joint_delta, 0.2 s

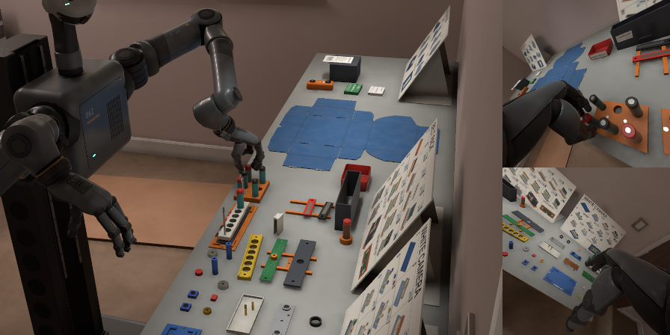R joints -21 66 58 131 84 -96 16, 381 -472 1110, 0 0 -100, 100 0 0, 96, tips 17 -13 122, 29 106 123, 6 107 125, -18 107 121. L joints 86 82 -93 132 -122 88 -61, 433 233 901, 1 0 -100, -68 -73 -1, 27, tips 17 -25 123, 25 -69 124, 6 -69 125, -13 -40 66. Torso joints 613. Base. Camera 983 -1344 1789, -29 83 -47, 95 31 -3

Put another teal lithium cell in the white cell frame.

L500500500500500500500491t500495500i500504500m500505500r500500499 B500500500
